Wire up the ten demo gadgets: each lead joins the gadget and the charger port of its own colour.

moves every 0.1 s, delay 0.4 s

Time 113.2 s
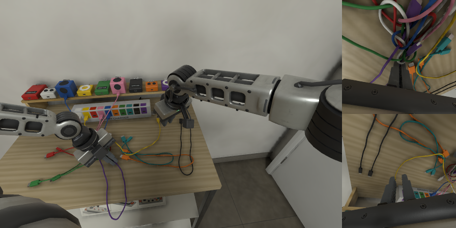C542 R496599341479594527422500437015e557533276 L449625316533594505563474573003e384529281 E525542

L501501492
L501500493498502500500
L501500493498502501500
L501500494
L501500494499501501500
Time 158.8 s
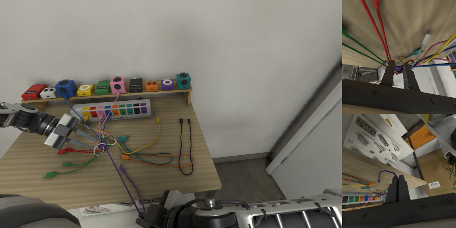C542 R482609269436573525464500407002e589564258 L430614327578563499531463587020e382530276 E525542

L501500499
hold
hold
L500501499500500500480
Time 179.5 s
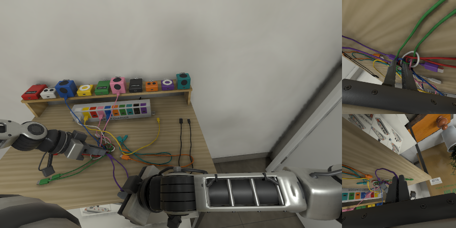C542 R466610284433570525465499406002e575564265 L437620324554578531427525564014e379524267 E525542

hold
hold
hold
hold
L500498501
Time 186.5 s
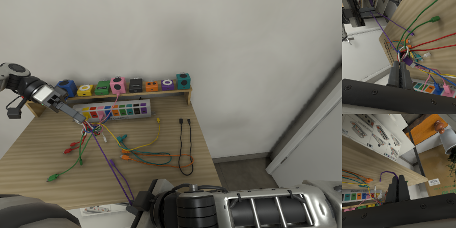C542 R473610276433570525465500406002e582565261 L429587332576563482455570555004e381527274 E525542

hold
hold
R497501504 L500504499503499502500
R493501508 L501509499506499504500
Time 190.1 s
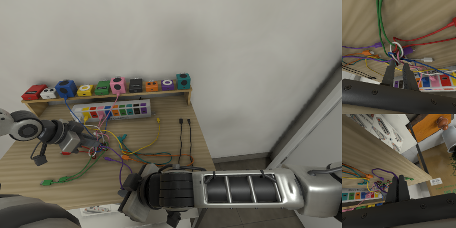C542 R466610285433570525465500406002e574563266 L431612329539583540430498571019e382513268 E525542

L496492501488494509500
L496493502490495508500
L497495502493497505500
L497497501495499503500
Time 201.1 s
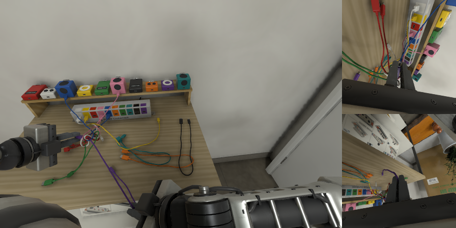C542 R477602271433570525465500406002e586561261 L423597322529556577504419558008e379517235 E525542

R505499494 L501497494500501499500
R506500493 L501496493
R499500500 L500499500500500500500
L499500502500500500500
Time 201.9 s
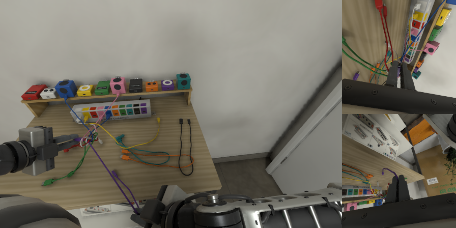C542 R479602269433570525465500406002e588562260 L424596320530556577504418558008e380516232 E525542

R500501499 L499499498500501499500
R498500499 L498499496499501498500
R497499499 L497499494499502498500
R497499500 L497499493499503498500
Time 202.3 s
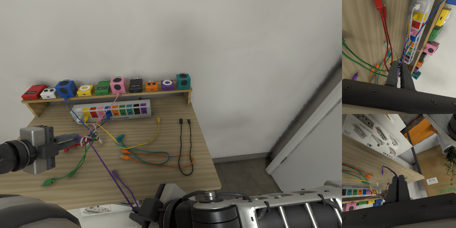C542 R479602269433570525465500406002e588562260 L424596320530556577504418557008e380517232 E525542

R496499500 L498499492
R496498500 L499498491498502498500
R496498501 L499498491498503498500
R501500499 L501500501501500500500
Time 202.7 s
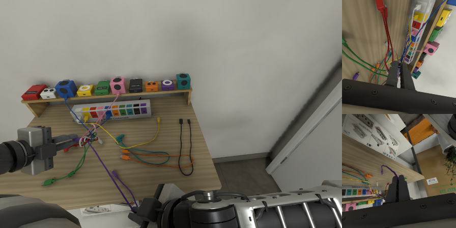C542 R478602269433570525465500406002e587562260 L423596319532556577503418558008e381520226 E525542

hold
hold
hold
hold
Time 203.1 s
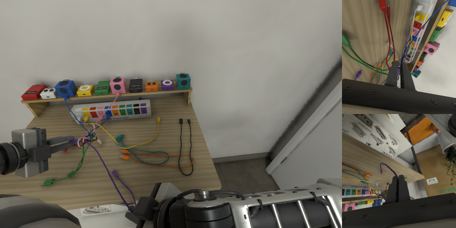C542 R476601270433570525465500406002e586562261 L422595317534556576502419559008e382522223 E525542

hold
hold
R500500501 L500500500499501500500
R499501503 L500503501496502501500
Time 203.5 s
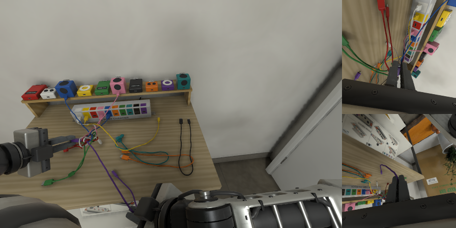C542 R477602270433570525465500406002e586562261 L422596319533555577502418558008e381521224 E525542

R497502506 L500506503492503502500
R495503508 L501511507487506502500
R495504509 L502515509483507503500
R495504508 L502517509481508503500
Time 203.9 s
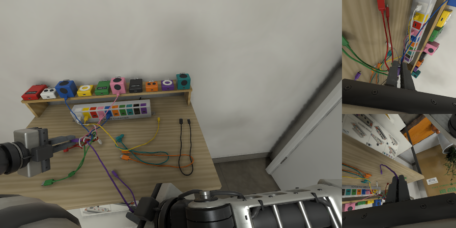C542 R477602270433570525465500406002e586562261 L422596319533556576503419559008e381519227 E525542

R495504508 L503517509481508503500
R495503508 L503516509482508503500
R495503508 L503517509482507503500e510494547
R495503508 L502516510482507503500
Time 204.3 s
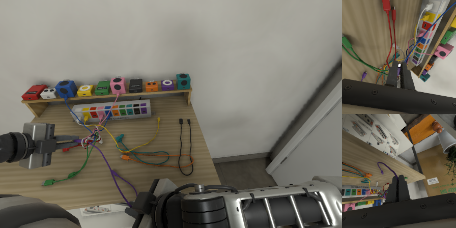C542 R475603273433570525465500406002e584562262 L423601322537572559512434574008e381508248 E525542

R496503508500501501500 L501516509482508504500
R496504508 L500516507484507504500
R495504508 L500517505486505505500
R495503507 L500517504487504505500
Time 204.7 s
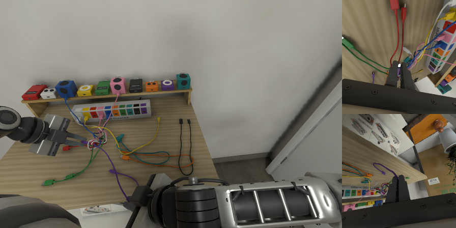C542 R473605277433570525465500406002e581562263 L424609326539586532523457587008e384506268 E525542

R495503507 L499517504487503505500
R495503508 L499516504487503505500
R495504508 L498516504488503505500
R495504508 L492511503493500504500
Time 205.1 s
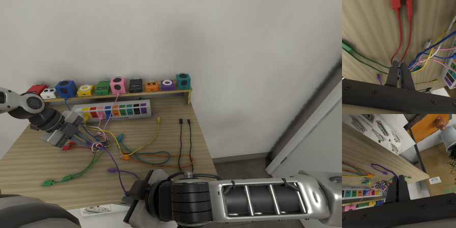C542 R471606280433569525464499407002e579563264 L424616328535593507534480592008e385515279 E525542

R495504508501500500500 L486505503499497504500
R496503508 L483502503501496504500
R495503508 L483502504502496503500
R495503508 L483502504502495503500
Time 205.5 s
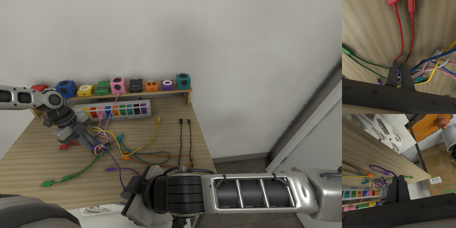C542 R468608284433569525464499407002e577563265 L423623330529595488538500592008e385529282 E525542

R496503507 L483502503501495503500
R498502505 L490501502
hold
L500500500
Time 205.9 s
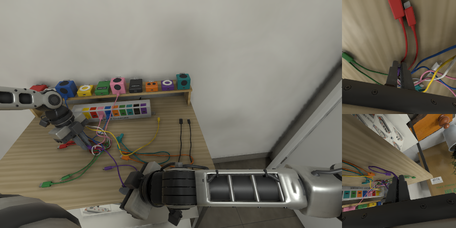C542 R466609287433569526464500407002e574563266 L416624332525597491532500595008e385526282 E525542

hold
hold
hold
hold
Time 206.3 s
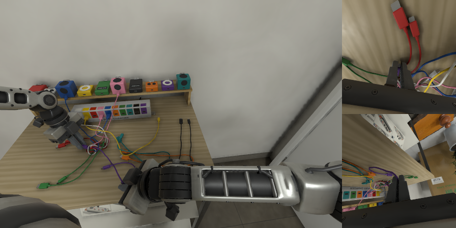C542 R465610289433569526464500407002e574563266 L413624332523597493529500596008e385526282 E525542

hold
hold
hold
hold
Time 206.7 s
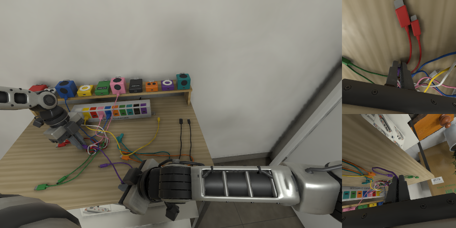C542 R465610289433569526464500407002e574563266 L413624332523597493529500596008e385526282 E525542

hold
hold
hold
hold
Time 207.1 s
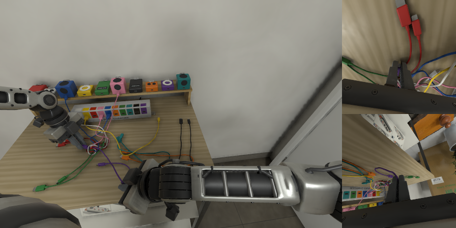C542 R465610289433569526464500407002e574563266 L413624332523597493529500596008e385526282 E525542

hold
hold
hold
hold
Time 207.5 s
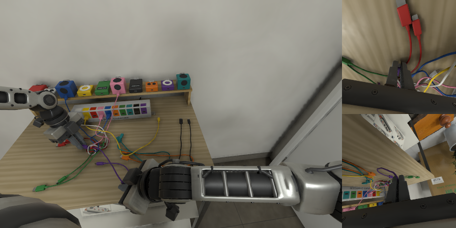C542 R465610289433569526464500407002e574563266 L413624332523597493529500596008e385526282 E525542

hold
hold
hold
hold
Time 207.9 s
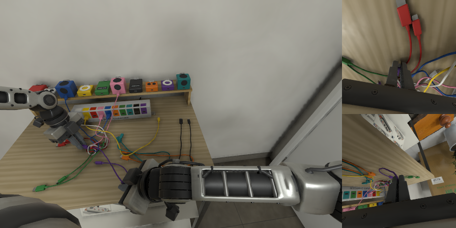C542 R465610289433569526464500407002e574563266 L413624332523597493529500596008e385526282 E525542

hold
hold
L500501500500500500514
hold
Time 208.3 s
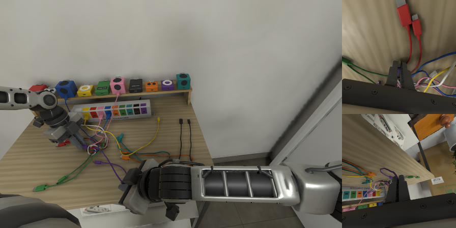C542 R465610289433569526464500407002e574563266 L413624332523597493529500596008e385526282 E525542

L500500500
hold
L500497500
L499493500
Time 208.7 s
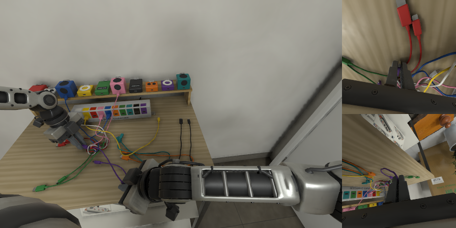C542 R465610289433569526464500407002e574563266 L413624332523597493529500596022e385526282 E525542

L500488500500497501500
L502484499500491501500
L504483498500483501500e504474498
L505485498499476501500
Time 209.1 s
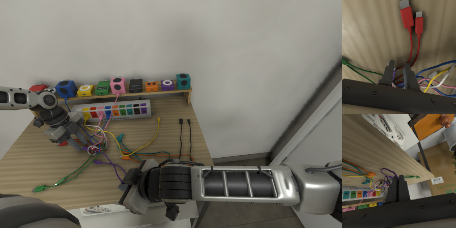C542 R465610289433569526464500407002e574563266 L413623332523597493529500596022e385524282 E525542

L506488498499473501500
L507490497500472501500
L507491497500471501500
L508492497499471501500
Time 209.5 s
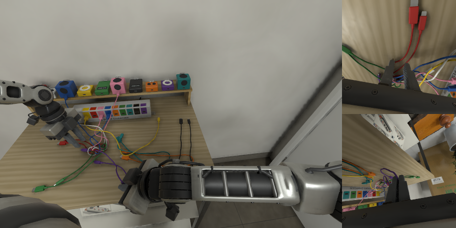C542 R465610289433569526464500407002e574563266 L414617332522597497511501599022e386515281 E525542

L508494497499471501500e514477507
L508494497499471502500e518475511
L509495497499471502500e522475514
L511495496500471501500
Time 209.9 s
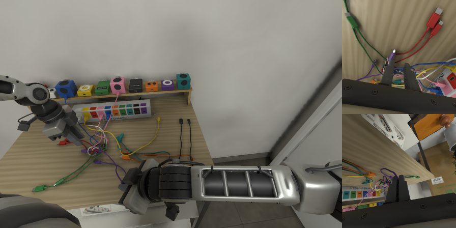C542 R465610289433569526464500407002e574563266 L417612331520598505469501595022e389506280 E525542

L511496496500472501500
L511497496500475501500
L510499496499480501500
L508500497499486500500
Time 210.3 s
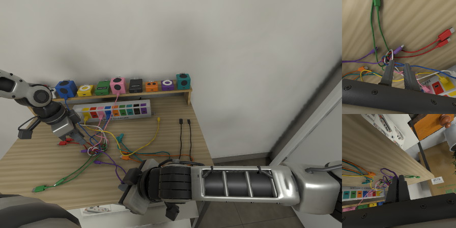C542 R465610289433569526464500407002e574563266 L420610329514598512432501573022e399495287 E525542

L505500498500492500500
hold
L500500500500499500500
hold
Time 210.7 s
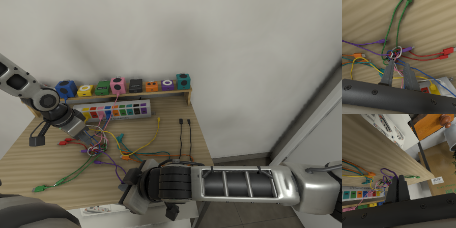C542 R465610289433569526464500407002e574563266 L425609327507599515412500547022e413488295 E525542

hold
L500503499499498500521
L500506498499495501500
L500509497498490501500
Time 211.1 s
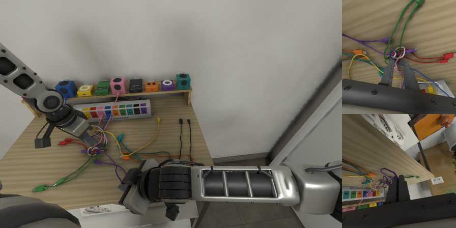C542 R465610289433569526464500407002e574563266 L426609327507599515409500542022e415487296 E525542

L500511497496486501500
L500512497496484501500
L499513497496485501500
L500513498497489501500
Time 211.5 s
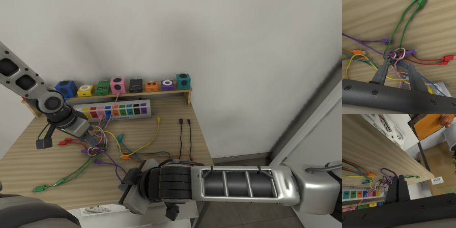C542 R466610289433569526464500407002e574563266 L426611326505599515407499537043e419488299 E525542

L500512498498494501500
L500510499
L500509499
L500507499
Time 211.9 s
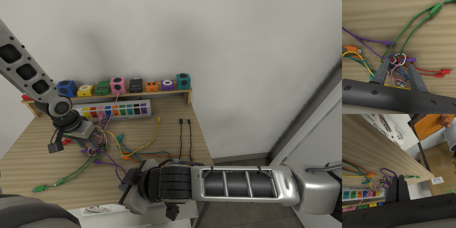C542 R465610289433569526464500407002e574563266 L426616325501600509401500516043e424492305 E525542

L500505500
hold
hold
hold
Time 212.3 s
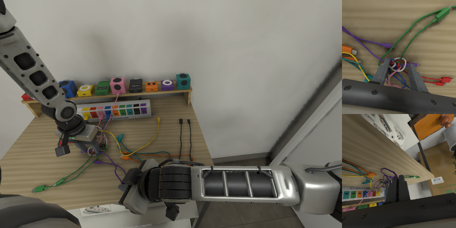C542 R465610289433569526464500407002e574563266 L426621325500600508401499512043e427495308 E525542

hold
hold
hold
hold
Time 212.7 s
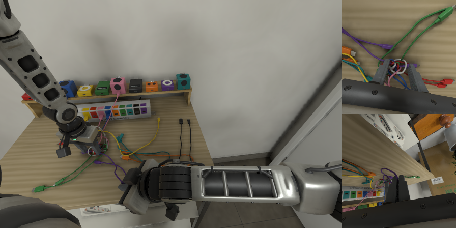C542 R465610289433569526464500407002e574563266 L426621325500600508401499512043e427495309 E525542

hold
L499501500500499500479
L500501500
L500501500500500500500
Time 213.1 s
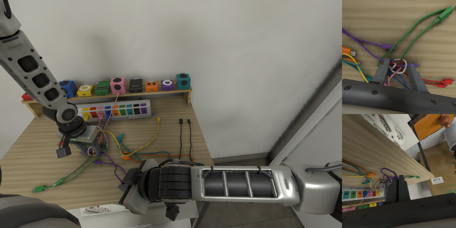C542 R465610289433569526464500407002e574563266 L426621325500600508401499512043e427495309 E525542

L501501500
L502502499
L502502499
L502501500
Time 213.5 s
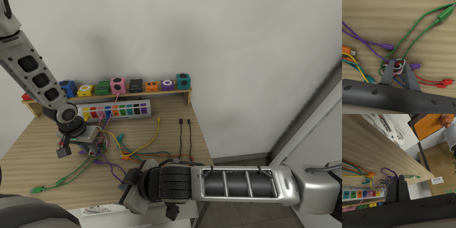C542 R465610289433569526464500407002e574563266 L426621325500600508401499512023e427495309 E525542

hold
L501502500
L500503500
L500503500
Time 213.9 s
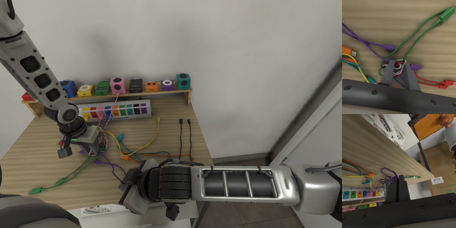C542 R465610289433569526464500407002e574563266 L427622325500600508401499512023e428495309 E525542

L500504500
hold
L501503501
hold
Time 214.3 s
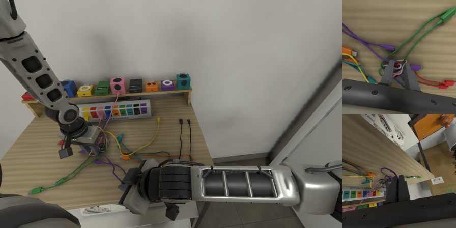C542 R465610289433569526464500407002e574563266 L427622325500600508401499512022e428496310 E525542

L500503500
hold
hold
L500503500500500500490
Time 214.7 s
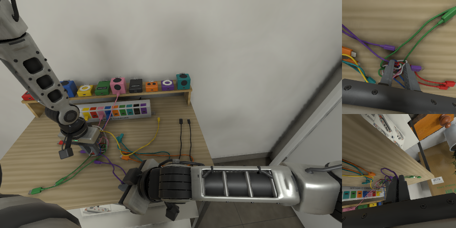C542 R465610289433569526464500407002e574563266 L427623325500600509401499512022e429496310 E525542

L500502500500500500490
L500502500500500500492
L500502500499500500492
L500502500499500500494
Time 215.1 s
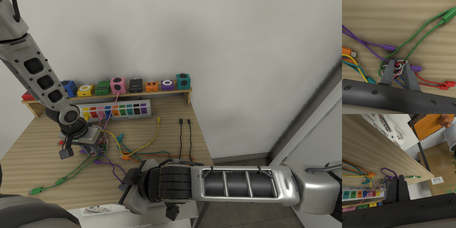C542 R465610289433569526464500407002e574563266 L427623325500600509401499512022e429497310 E525542

L500502500500500500494
L500502500500501500495
L500502500500501500495
hold
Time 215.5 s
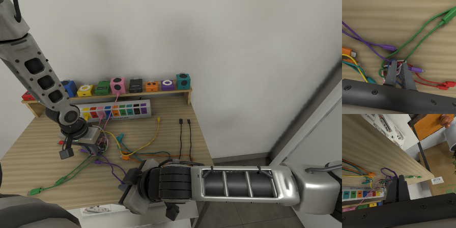C542 R465610289433569526464500407002e574563266 L427623325500600508401499512010e429497310 E525542

hold
L499499501
L499494501500501499500
L499490502502505495500
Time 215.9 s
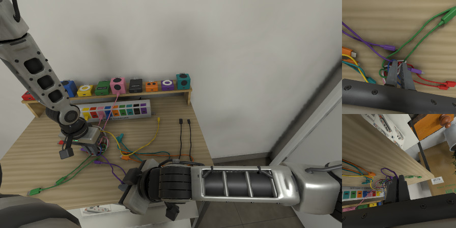C542 R465610289433569526464500407002e574563266 L427623325500600509401499512009e429496310 E525542

L500487503504510491500
L500487504505512489500e439502461
L500487504505513488500e439511456
L500488504505514489500e445517455
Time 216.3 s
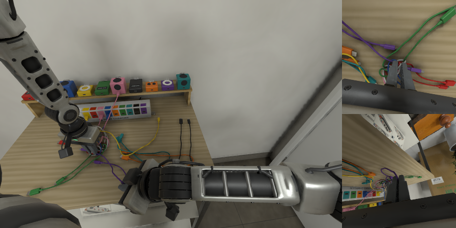C542 R465610289433569526464500407002e574563266 L427621325502600509401501514008e423495306 E525542

L501488503505513489500e455521458
L501487504505513489500
L502485505505514488500
L502485505505513489500
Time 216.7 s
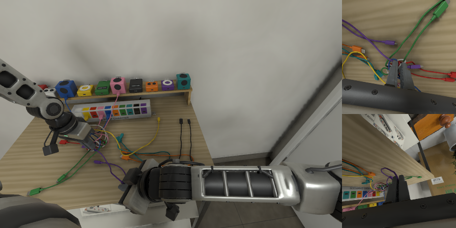C542 R465610289433569526464500407002e574563266 L427615327520597514406515531008e398498288 E525542

L502486505504510492500
L501489505503506495500
L500493503502504497500
L499496502501502498500
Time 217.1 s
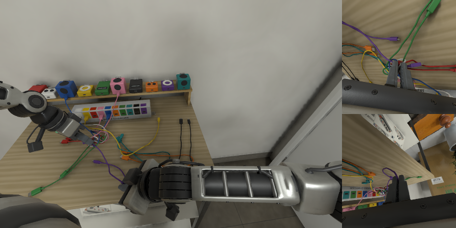C542 R466610289433569526464500407002e574563266 L427610328539591515418527550008e386507274 E525542

hold
hold
hold
R501500498 L501495501499502498500
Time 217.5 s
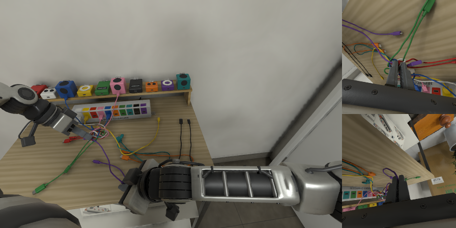C542 R465610289433569526464500407002e574563266 L427606329546587514425531558007e384509272 E525542

R502500496 L501489501496503494500
R502501495 L500484502493504490500
R502501495 L501481503491506487500
R502500496 L501480503490507485500
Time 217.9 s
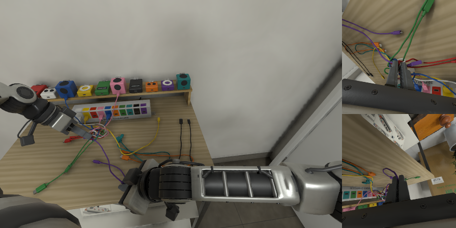C542 R465610289433569526464500407002e574563266 L427605330547587514425531558007e384509271 E525542

R503500496 L501480503489507485500
R503500496 L501481502490506487500
R503500495 L501483501492505489500
R502500495 L501487501495503492500
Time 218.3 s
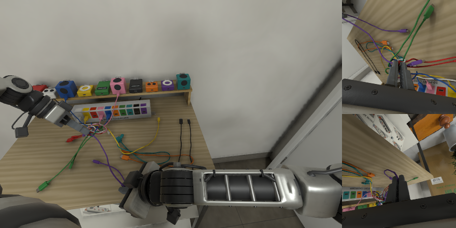C542 R466610287433569526464500407002e575564265 L427598331561580501435549559007e383514272 E525542

R502501495 L500491502497502495500
L499495501
L499498501
hold
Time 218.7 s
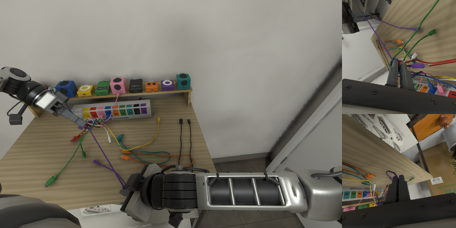C542 R467610285433569526464500407002e576564264 L428591331573566485451567556007e383521276 E525542

hold
R501500499
hold
hold
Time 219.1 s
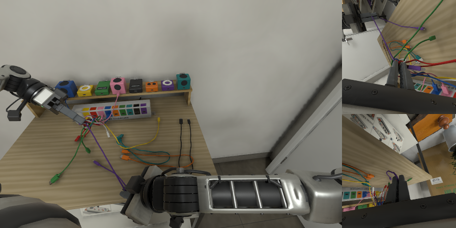C542 R468610284433569526464500407002e576565264 L428589331575564483454569555007e383522276 E525542

hold
hold
hold
R501501498
